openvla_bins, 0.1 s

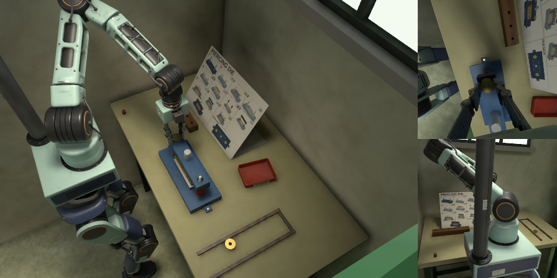R -123 -13 1188, -2 60 80, 85 -41 32, 35. Base. Camera 1099, 2 -60 -80

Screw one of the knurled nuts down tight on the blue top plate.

128 128 128 128 128 128 0 128 128 128
